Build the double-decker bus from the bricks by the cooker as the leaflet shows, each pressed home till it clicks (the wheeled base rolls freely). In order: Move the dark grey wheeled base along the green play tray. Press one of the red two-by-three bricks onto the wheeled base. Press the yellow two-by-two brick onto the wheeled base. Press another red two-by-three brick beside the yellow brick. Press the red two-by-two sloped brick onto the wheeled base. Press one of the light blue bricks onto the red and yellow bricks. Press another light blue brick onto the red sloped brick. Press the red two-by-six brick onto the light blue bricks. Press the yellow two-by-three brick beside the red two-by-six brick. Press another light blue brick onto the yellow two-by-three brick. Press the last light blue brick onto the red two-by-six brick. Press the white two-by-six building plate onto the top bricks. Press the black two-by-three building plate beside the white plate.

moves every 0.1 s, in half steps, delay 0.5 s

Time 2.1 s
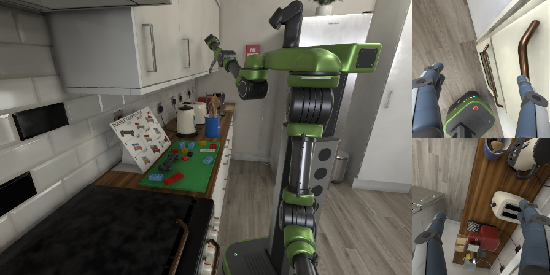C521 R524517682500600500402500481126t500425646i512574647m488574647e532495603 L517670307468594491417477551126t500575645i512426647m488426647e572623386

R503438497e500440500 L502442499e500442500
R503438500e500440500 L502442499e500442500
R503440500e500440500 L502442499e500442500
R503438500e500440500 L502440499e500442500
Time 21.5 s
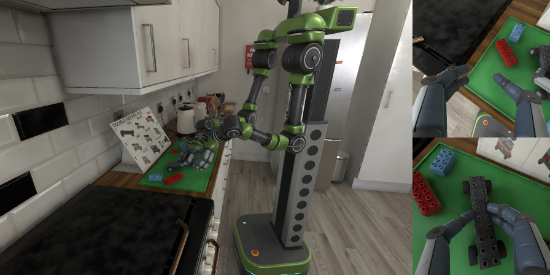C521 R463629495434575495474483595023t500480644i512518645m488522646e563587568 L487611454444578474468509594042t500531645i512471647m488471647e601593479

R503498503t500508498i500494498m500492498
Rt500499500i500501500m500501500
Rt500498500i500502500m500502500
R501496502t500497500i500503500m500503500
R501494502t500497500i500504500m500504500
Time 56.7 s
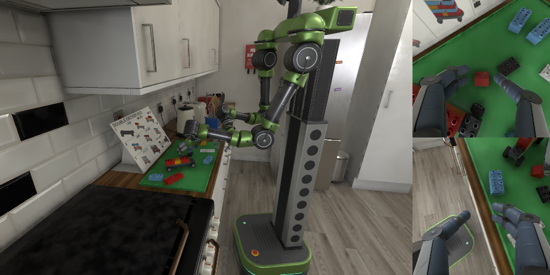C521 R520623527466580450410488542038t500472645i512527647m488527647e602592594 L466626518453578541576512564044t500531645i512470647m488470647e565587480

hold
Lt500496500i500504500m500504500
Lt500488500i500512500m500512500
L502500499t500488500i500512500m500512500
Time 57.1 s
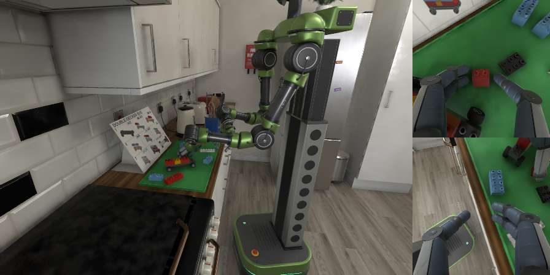C521 R520623527466580450410488542038t500472645i512527647m488527647e602592594 L466632518453578541576512564044t500531645i512470647m488470647e565587480

Lt500497499i500503499m500503499
Lt500488496i500509497m500509497
Lt500477489i500517493m500517493
Lt500472486i500522491m500522491
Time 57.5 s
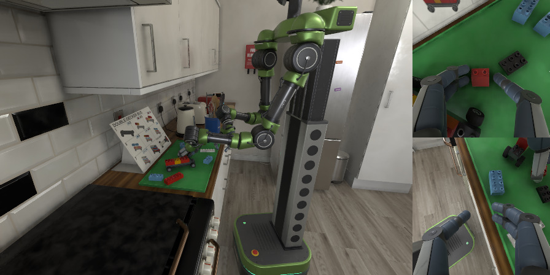C521 R520623527466580450410488542038t500472645i512527647m488527647e602592594 L466632518453578541576512564036t500527646i512474647m488474647e565587480

Lt500474487m500523491
Li500521492m500525490
hold
hold
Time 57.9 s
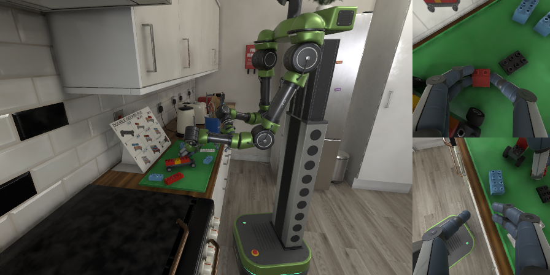C521 R520623527466580450410488542038t500472645i512527647m488527647e602592594 L466632518453578541576512564024t500521644i512480646m488479646e565587480

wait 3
L503492500500498500500
L504480499500496500500
L508464494501488502500
L512450490501478502500
L515448484501468504500
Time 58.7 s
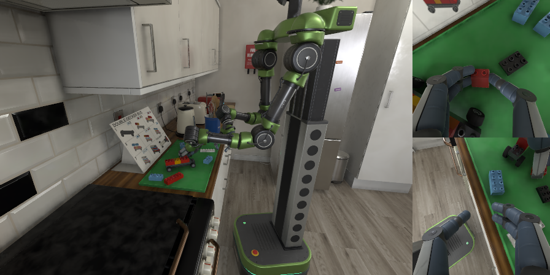C521 R520623527466580450410488542038t500472645i512527647m488527647e602592594 L466632518453578541576512564023t500519643i512480645m488478646e565587480

L519452482501460504500
L520458480500456506500
L520464480500454503500
L520470480500454503500
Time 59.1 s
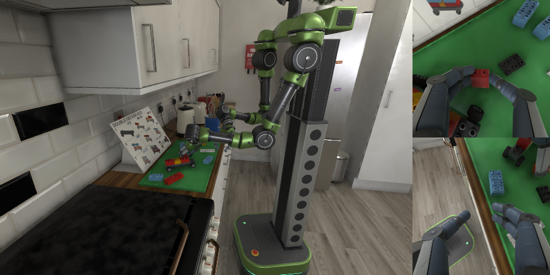C521 R520623527466580450410488542038t500472645i512527647m488527647e602592594 L466628517450578538572512568023t500519643i512480646m488478646e568588480

L520474480500452506500
L522478479500452506500
L520480478500452506500
L519482479498454504500
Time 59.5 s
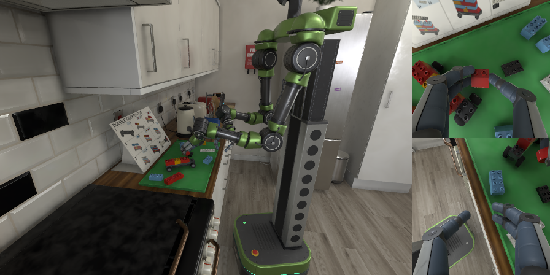C521 R520623527466580450410488542038t500472645i512527647m488527647e602592594 L469620514441577525554514583023t500519643i512480646m488478646e577591479

L519486479498454504500t500476489m500526489
L520488480498454504500
L520492480498454504500
L520494480497454505500
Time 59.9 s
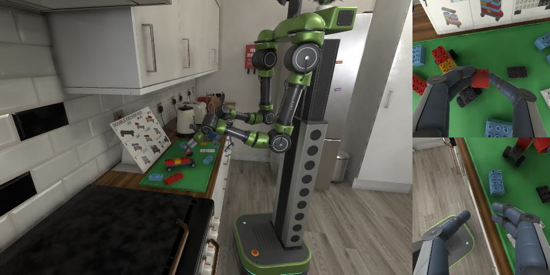C521 R520623527466580450410488542038t500472645i512527647m488527647e602592594 L472616510435575508529515595023t500519643i512480646m488478646e587593479

L517500480495454504500
L516504481497458503500
L514510486498464504500
L511522488498474504500
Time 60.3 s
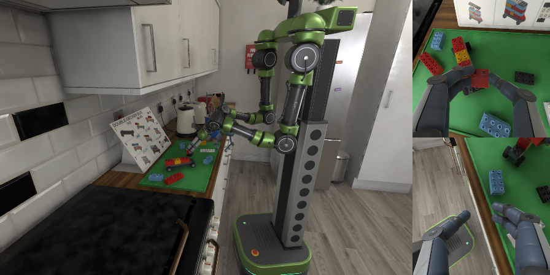C521 R520623527466580450410488542038t500472645i512527647m488527647e602592594 L475614506434574489502516599023t500519643i512480646m488478646e593593479

L509534492498482501500
L506536495
L504530499
L503518500
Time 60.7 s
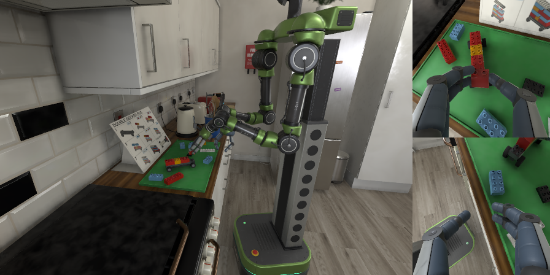C521 R520623527466580450410488542038t500472645i512527647m488527647e602592594 L477615502437573472478518596023t500519643i512480646m488478646e597593478

L503508500
hold
hold
hold
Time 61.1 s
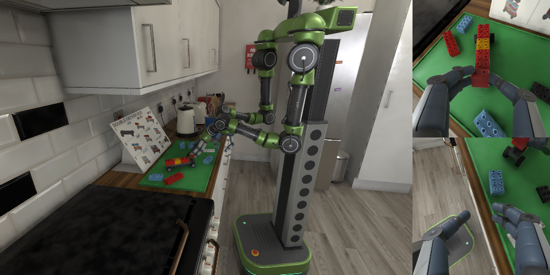C521 R520623527466580450410488542038t500472645i512527647m488527647e602592594 L478620501439572467470518594023t500519643i512480646m488478646e598593478

hold
hold
hold
hold
hold
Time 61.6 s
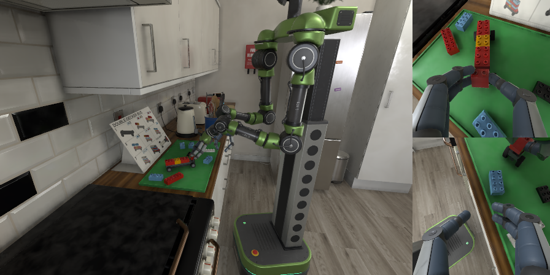C521 R520623527466580450410488542038t500472645i512527647m488527647e602592594 L479622501439572467470518594023t500519643i512480646m488478646e599593478

hold
L501498502t500476490m500527488
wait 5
L496500498500498500500
L493500498499498498500
L490502498500496497500
L492502499
L494502500500498497500
L499502498
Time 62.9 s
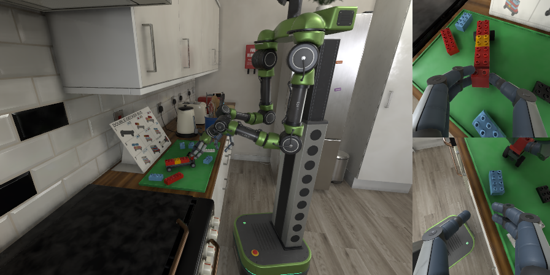C521 R520623527466580450410488542038t500472645i512527647m488527647e602592594 L478622501439572466470518594023t500520644i512481645m488479646e598593478

L502502499
L502504499
L502508499
L502512499
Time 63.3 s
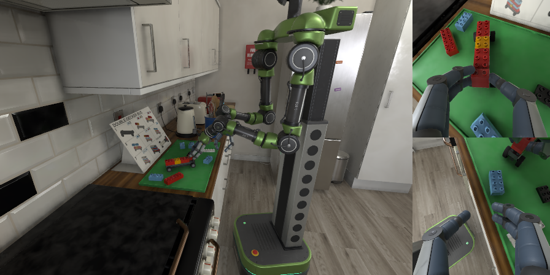C521 R520623527466580450410488542038t500472645i512527647m488527647e602592594 L476622501441573465469519593023t500520644i512481645m488479646e596593479

L501514502497500500500
L501518502494500500500
L501524502493500498500
L501528502495500497500
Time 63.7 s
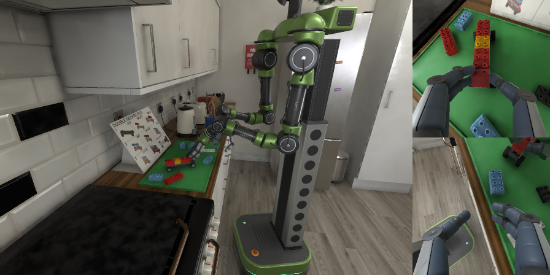C521 R520623527466580450410488542038t500472645i512527647m488527647e602592594 L476623501442573465469519593023t500520644i512481645m488479646e596593479

hold
L504524502499500496500t500474488m500523491
R497500500
hold
